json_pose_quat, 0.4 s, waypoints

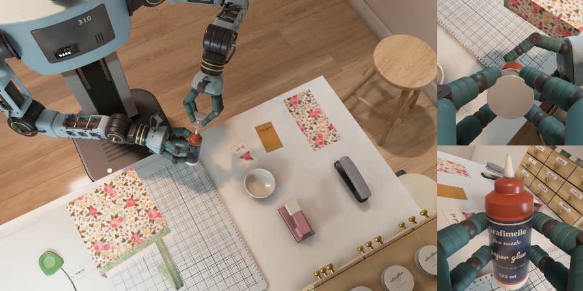R 468 163 116, 64 75 -15, 71 -52 47, 32, tips 19 -24 130, 19 24 131, -19 24 131, -19 -24 131. L 436 210 214, 45 -48 -75, -73 -68 0, 15, tips 19 16 129, 19 -16 130, -19 -16 130, -19 17 130. Camera 925 0 1235, -35 19 -92, 47 89 1
{"right": {"position": [0.468, 0.163, 0.116], "rotation": [0.119, -0.590, -0.476, -0.641], "gripper": 0.032, "thumb": [0.019, -0.024, 0.130], "index": [0.019, 0.024, 0.131], "middle": [-0.019, 0.024, 0.131], "ring": [-0.019, -0.024, 0.131]}, "left": {"position": [0.436, 0.210, 0.214], "rotation": [0.140, 0.858, -0.374, 0.322], "gripper": 0.015, "thumb": [0.019, 0.016, 0.129], "index": [0.019, -0.016, 0.130], "middle": [-0.019, -0.016, 0.130], "ring": [-0.019, 0.017, 0.130]}}

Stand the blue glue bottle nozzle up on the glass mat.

{"right": {"position": [0.482, 0.132, 0.109], "rotation": [0.177, -0.656, -0.339, -0.651], "gripper": 0.017, "thumb": [0.019, -0.001, 0.120], "index": [0.019, -0.012, 0.111], "middle": [-0.019, -0.013, 0.111], "ring": [-0.019, 0.013, 0.111]}, "left": {"position": [0.567, 0.275, 0.179], "rotation": [0.079, 0.936, -0.230, 0.256], "gripper": 0.001, "thumb": [0.018, -0.004, 0.120], "index": [0.021, 0.017, 0.110], "middle": [-0.017, 0.019, 0.107], "ring": [-0.017, -0.020, 0.106]}}
